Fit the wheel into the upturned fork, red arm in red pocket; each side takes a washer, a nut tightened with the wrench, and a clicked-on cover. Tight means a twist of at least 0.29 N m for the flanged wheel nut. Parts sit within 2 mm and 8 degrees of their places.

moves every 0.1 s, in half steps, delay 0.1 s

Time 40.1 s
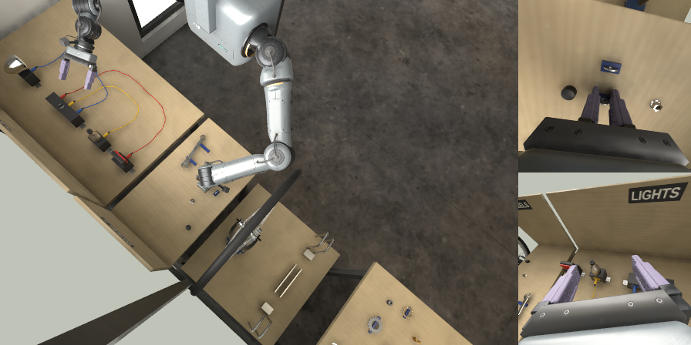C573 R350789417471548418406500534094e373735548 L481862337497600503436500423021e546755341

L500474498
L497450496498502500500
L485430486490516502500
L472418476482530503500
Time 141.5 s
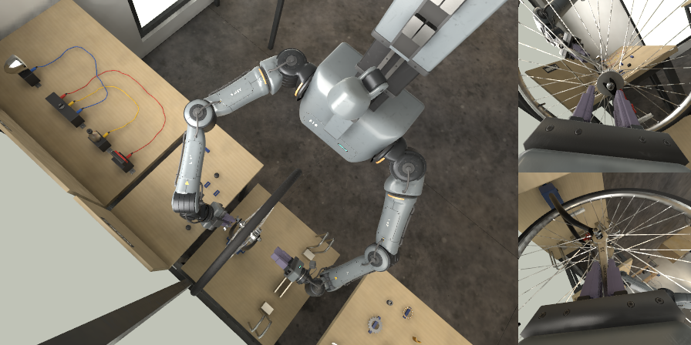C573 R507815291566574490558457569014e477740368 L554832263423500563543574552036e642773258

R457522566488472526500 L497458482510486490500e535436466
R461528572484464535500 L497450482512482488500e549428467
R463532571482462540500 L497442480512480486500e558424472
R463530569482462540500 L494436477514478485500e564428481
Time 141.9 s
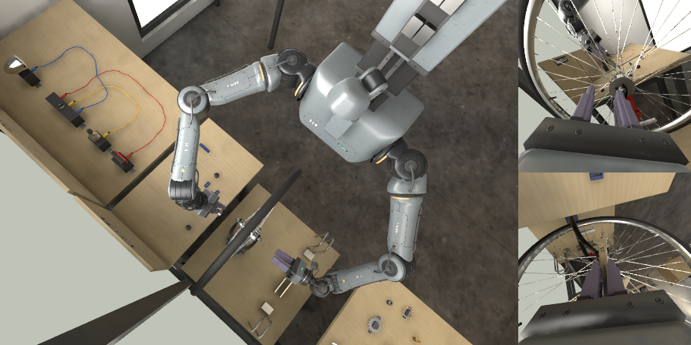C573 R497820305554584494551473582014e471735379 L553823259416502554542566562036e648758250

R463530569482460540500 L494432477514478485500e567438491
R463528567482460540500 L494434477515478483500e571448500
R463528567482462540500 L496434476515478483500e566452505
R463526567482462540500 L496434476513478484500e563456510
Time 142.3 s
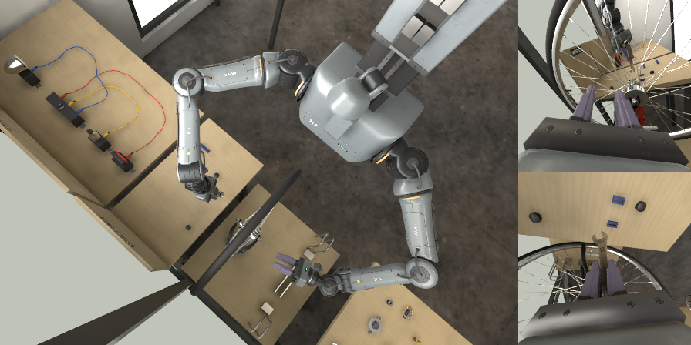C573 R489827320527596494528498596014e467732393 L551808254409508540537554575036e663744248

R463528567482460538500 L494434477514478485500e557464513
R462526565482460538500 L496434476516476485500e547462512
R464526563482462540500 L496434474515476483500e543462513
R464524563482462540500 L496434474513478484500e539464514
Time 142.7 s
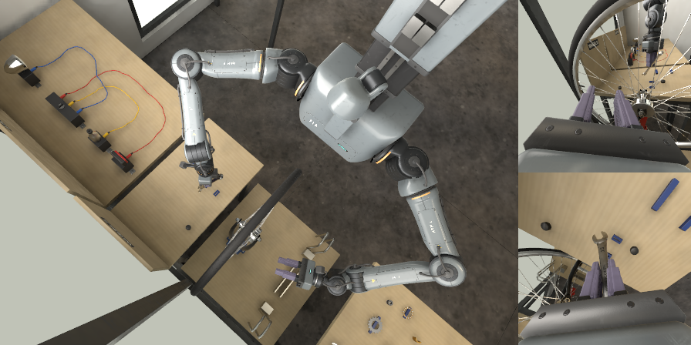C573 R481833335501599485496515599014e465731410 L550794249404515524529541587036e676735250

R464524563480460540500 L496434476513478484500
R464524563480460540500 L496434476514478485500
R466524563482462538500 L496436476516476485500
R468522562480462538500 L498436476515476483500
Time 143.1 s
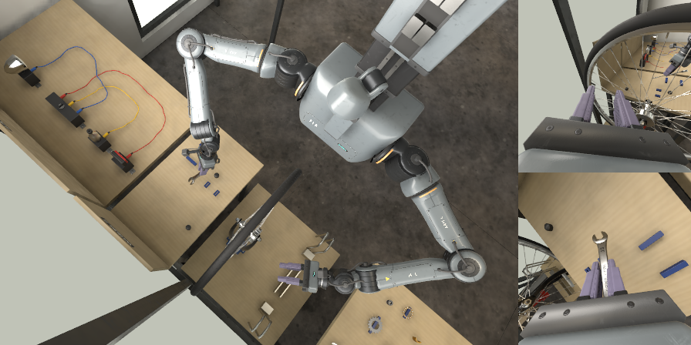C573 R473838349479592468462522590014e469733433 L549779243404525510517529594036e683728253

R468522562480460540500 L496436476513478484500
R466520563481460542500 L498436476513478484500
R464518561481460542500e535508551 L498434476515476483500
R466518563480460540500 L498434476516476485500
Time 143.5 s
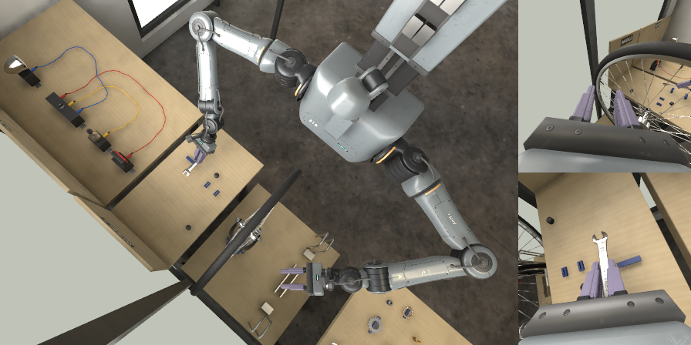C573 R467843363466579449432517571014e478734453 L549765238407537497503517599036e686723255

R468522562480460540500 L496436478514478485500
R476532547483468533500 L497442480512480486500
R485546529490480522500e494548475 L499446480512480486500e474458492
R494550513494490511500e493550471 L499454482510484488500
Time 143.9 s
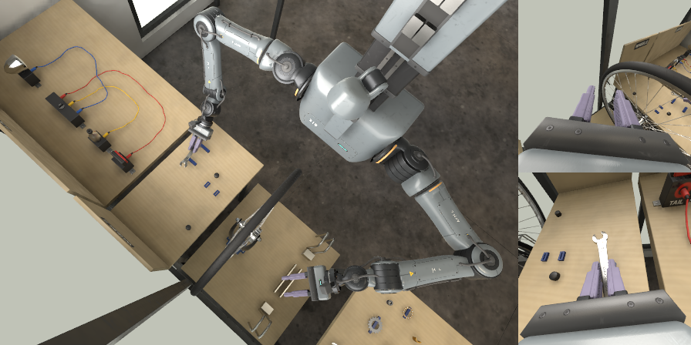C573 R460848375463561430413503548014e481738455 L549751233413548486487506599036e684716253

R501550506 L500462486509486490500
R500536498 L498472490507488493500
R500524500 L499476492505492493500
R498510500 L499488496
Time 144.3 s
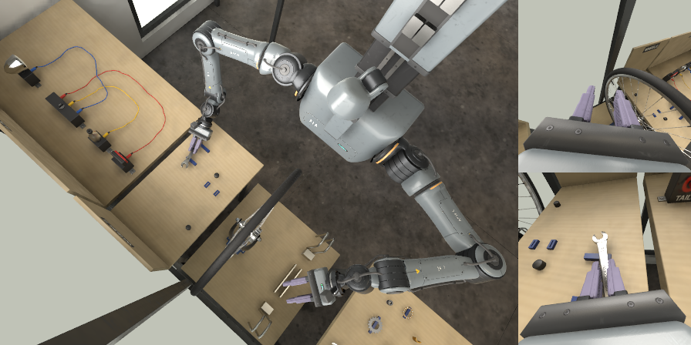C573 R460858377464557426410500544014e479747449 L548742230419555480476501597036e679709252

hold
hold
hold
hold
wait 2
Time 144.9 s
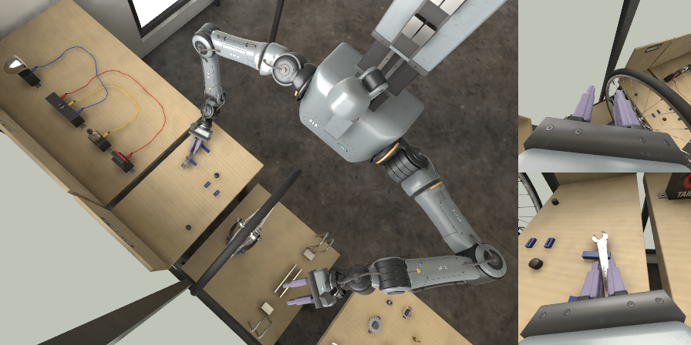C573 R459860377463557427410500545014e479749449 L548741229421557479475501597036e678708252

L500502500
hold
hold
hold
R500500500500500500527
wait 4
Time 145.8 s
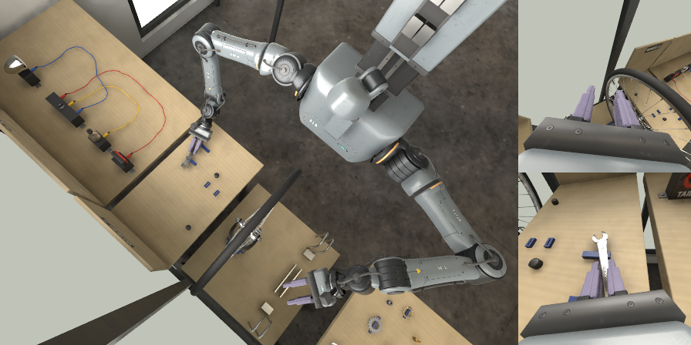C573 R459860377463557427410500545014e479749449 L548741229421557479475501597036e678708252

hold
hold
hold
R501488504
